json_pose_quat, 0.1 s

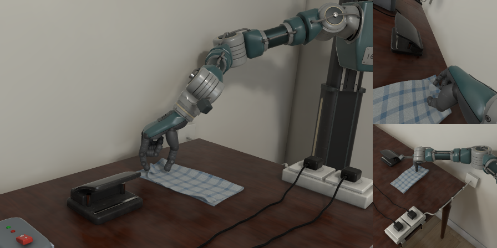R 451 -695 22, 3 -1 -100, 10 -99 2, 20, tips 15 22 124, 15 71 125, 7 44 75, -10 40 66, -22 39 60. Camera 1310 -688 365, -96 6 -26, 5 100 6
{"arm": {"position": [0.451, -0.695, 0.022], "rotation": [0.007, 0.999, 0.050, 0.014], "gripper": 0.020, "thumb": [0.015, 0.022, 0.124], "index": [0.015, 0.071, 0.125], "middle": [0.007, 0.044, 0.075], "ring": [-0.010, 0.040, 0.066], "little": [-0.022, 0.039, 0.060]}}

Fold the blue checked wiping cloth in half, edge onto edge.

{"arm": {"position": [0.452, -0.697, 0.023], "rotation": [0.018, 0.999, 0.050, 0.013], "gripper": 0.021, "thumb": [0.015, 0.021, 0.124], "ring": [-0.010, 0.041, 0.066], "little": [-0.021, 0.039, 0.059]}}
